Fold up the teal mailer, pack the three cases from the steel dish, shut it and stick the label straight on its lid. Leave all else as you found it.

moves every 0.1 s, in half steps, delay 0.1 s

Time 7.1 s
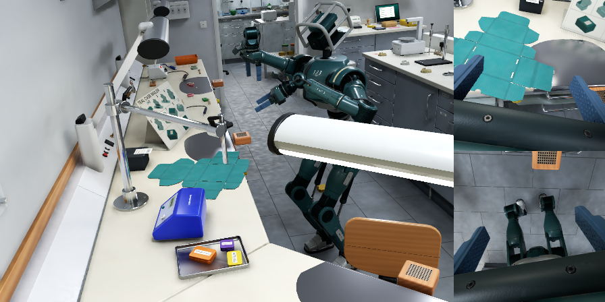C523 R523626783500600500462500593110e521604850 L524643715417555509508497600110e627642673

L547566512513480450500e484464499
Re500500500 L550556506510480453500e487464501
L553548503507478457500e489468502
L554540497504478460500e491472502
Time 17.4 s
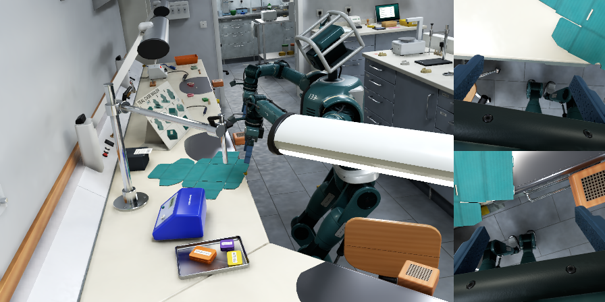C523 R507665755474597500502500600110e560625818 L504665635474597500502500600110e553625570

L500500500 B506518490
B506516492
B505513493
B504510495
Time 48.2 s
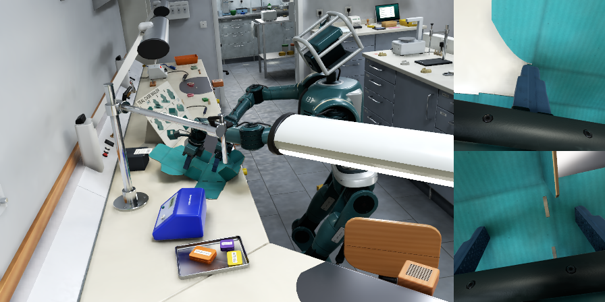C523 R472706706465594507519499598110e523642769 L441689675455588512525500597000e512636608

L541506490503500507500
L541512490503500507500e512498462
L539518490503500507500e511498466
L537524491503500507500
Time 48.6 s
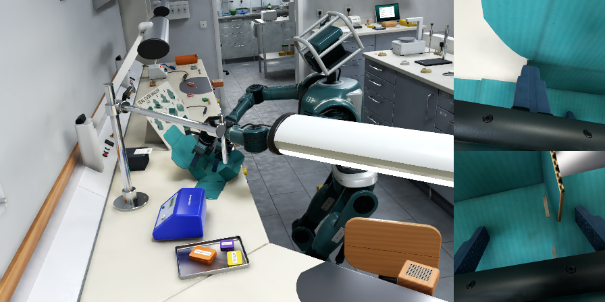C523 R472706706465593507519499598110e523642769 L449687673446583514525500597000e515635600

L524532495
R502522502 L509540496498500498500
R502496509500506502500
R507470514502508509500 L501540496
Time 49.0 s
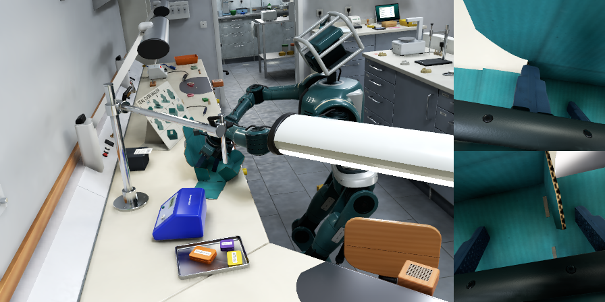C523 R472706706465593507519499598110e523642770 L453687672442580515525500597000e516635597

R514466513504508519500e508476522
R527486510506506528500e507482518
R531500508508504532500e507498516
R531504508508502532500e504504509
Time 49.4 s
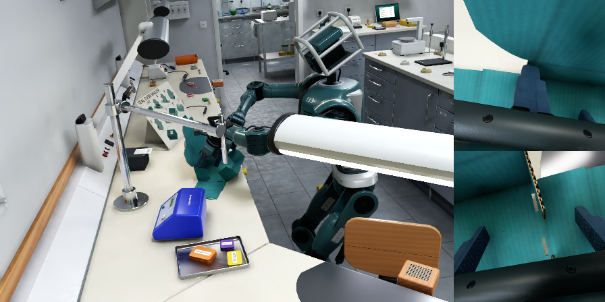C523 R477701709450586513523499597110e524639774 L453687672442580515526500597000e516636597

R531504507508502532500
R529504506506502530500
R518504504505502517500
hold
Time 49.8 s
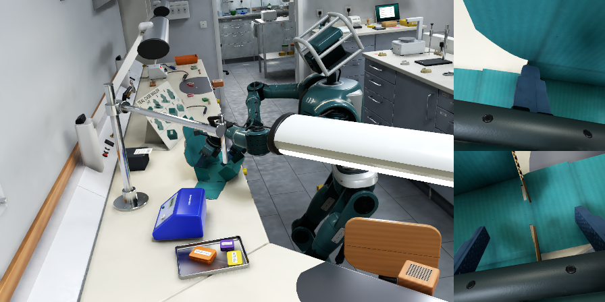C523 R484701711432571517525500597110e525641774 L453687672442580515526500597000e516636597

R496502499500500500500
hold
R496504501500498500460
R492512509502494502460
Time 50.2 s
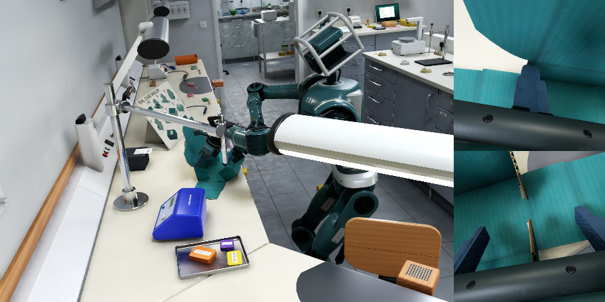C523 R484701711431570517525500597110e525641774 L453687672442580515526500597000e516636597

R488520516502488502460 L503540496
R483522515499490494460 L505538497
R476516507497496485460 L505538497
R470510506497500487460 L503538496
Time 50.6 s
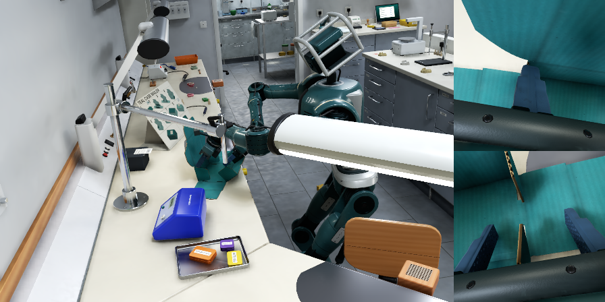C523 R482704713432572513519500598077e527641778 L453687672442580515525500597000e516636597

R466506507498500491460 L503536496
R463506509501502496467
R463508509500502498500e497492495 L501534496
R466514507501500496500 L501534496
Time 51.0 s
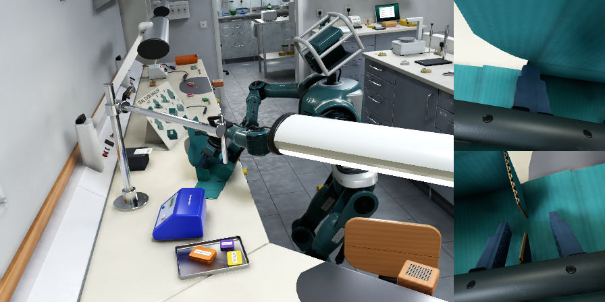C523 R476703714436576512519500598041e527639778 L454687672442580515525500597000e516636596

R466516507501500496500 L501534496
R466520507 L501532496
R468522508500500498500 L501532496
R481520504
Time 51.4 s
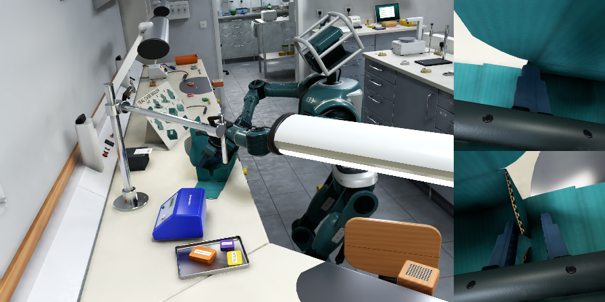C523 R471704715438577511519501598030e527639778 L455687672443580515526500597000e516636596

hold
hold
R489512502
R483512505
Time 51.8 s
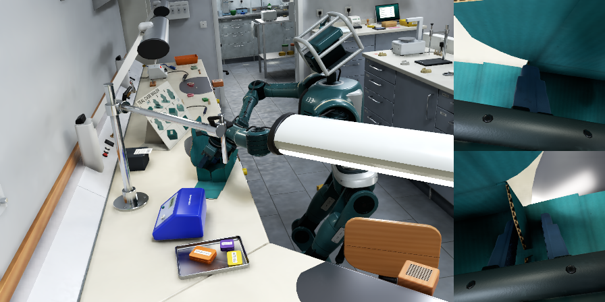C523 R468705716439578511518501598030e526640778 L455688672443581515526500597000e516636596

R476512505
R474514505
hold
R491510502
